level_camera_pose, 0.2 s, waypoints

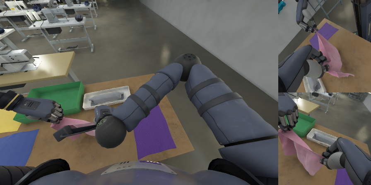R -179 408 150, -37 93 -6, -25 -4 97, 0, tips 14 41 125, 19 51 126, 4 48 125, -12 47 122, -28 49 109. L -379 408 156, -6 100 0, -100 -6 -4, 0, tips 17 -44 122, 21 -58 126, 4 -55 125, -13 -51 122, -28 -53 109. Base. Head 0 52. Camera 687, 0 79 62, 100 0 0
R455602287463593494475496597000t500500500i500500500m500500500r500500500l500500500 L405602289494600500400494496000t500500500i500500500m500500500r500500500l500500500 B500500500 E500500

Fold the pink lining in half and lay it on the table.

R456605291463593494475497597000t503522490i500487495m500494497r500501500 L405605293493600499401493493000t500488494i500511496m500504498
